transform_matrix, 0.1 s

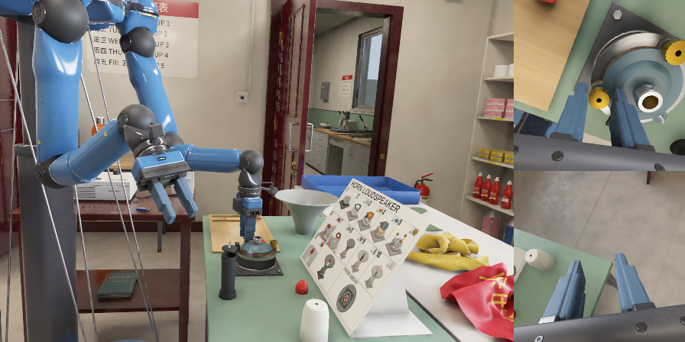R 431 -421 276, 57 -45 -69, -69 -71 -11, 35. L 505 24 83, 0 0 -100, 50 -87 0, 28. Base. Camera 641 -1115 493, -10 98 -18, 99 11 5
right matrix: 0.446 -0.693 0.567 0.431 -0.542 -0.713 -0.446 -0.421 0.713 -0.109 -0.693 0.276; gripper: 0.035
left matrix: 0.868 0.496 -0.003 0.505 0.496 -0.868 0.001 0.024 -0.002 -0.003 -1.000 0.083; gripper: 0.028
base: 0.000 0.000 0.000

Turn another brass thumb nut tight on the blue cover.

right matrix: 0.445 -0.693 0.567 0.431 -0.542 -0.713 -0.445 -0.421 0.713 -0.109 -0.693 0.276
left matrix: 0.548 0.836 -0.003 0.505 0.836 -0.548 0.000 0.024 -0.002 -0.003 -1.000 0.083
